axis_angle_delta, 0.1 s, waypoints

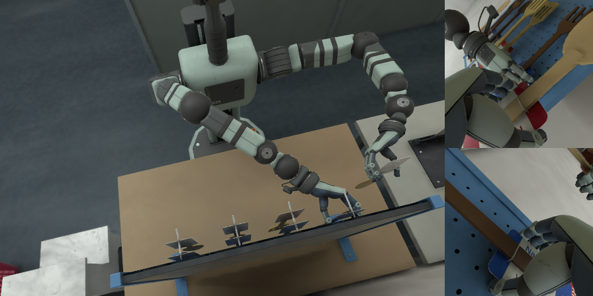R 667 199 304, 99 4 -13, -4 100 0, 46, tips 13 8 104, 18 69 105, 3 63 105, -11 66 102. L 580 352 315, 99 -3 -15, 4 100 2, 44, tips 13 -11 104, 18 -71 105, 4 -64 104, -11 -66 101. Base. Camera 722 -81 1044, -42 3 -91, 22 97 -7

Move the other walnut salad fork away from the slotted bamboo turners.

right position: 0.1 0.0 0.0; gripper: 3.2; thumb: 0.0 1.3 -0.1; index: 0.0 -1.0 0.0; middle: 0.0 -0.4 0.0; ring: 0.0 -0.3 0.0
left position: 0.0 0.0 0.0; gripper: 3.0; thumb: 0.0 -1.3 -0.1; index: 0.0 0.8 0.0; middle: -0.1 0.2 0.0; ring: 0.0 0.3 0.0
base: 0.0 0.0 0.0
